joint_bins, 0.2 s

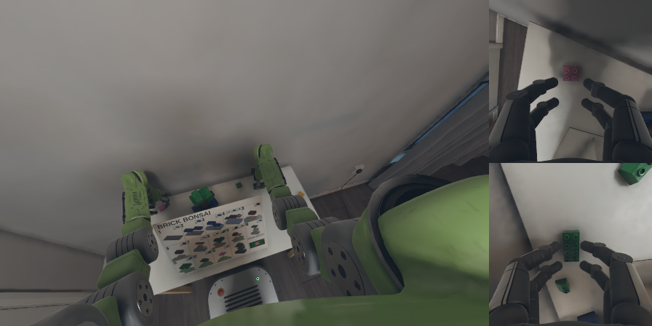R joints 6 18 14 51 149 101 -29, 554 -243 55, 0 1 -100, -99 13 0, 30, tips 18 -23 146, 18 23 146, -18 23 146, -18 -22 147. L joints 11 20 21 41 150 97 -111, 562 293 60, 0 0 -100, 34 -94 0, 38, tips 18 27 147, 18 -27 147, -18 -27 147, -18 27 147. Torso joints 831. Base. Camera 105 -21 909, 57 -17 -81, -29 -96 0

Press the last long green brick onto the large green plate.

128 133 122 122 132 118 134 45 128 131 128 128 125 128 128 125 128 128 131 128 128 128 128 128 128 128 128 77 128 128 128 128 128 128 128 128 128 128 128 128 128 128 128 128
